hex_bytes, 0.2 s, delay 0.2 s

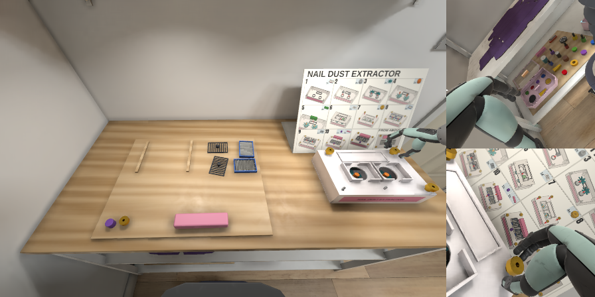R 583 430 370, -1 100 0, -32 0 95, 33, tips 12 17 104, 20 62 105, 6 62 105. L -332 841 -104, 0 100 0, 0 0 -100, 81, tips 13 10 103, 18 -89 104, 3 -89 105. Base. Head 0 38. Camera 1310, 0 75 66, 100 0 0

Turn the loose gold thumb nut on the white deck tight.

8017FE7FC800800800BCB7FC80E8008007E68008007DC800800800800800800800000800800800800800800800800800800800800800800
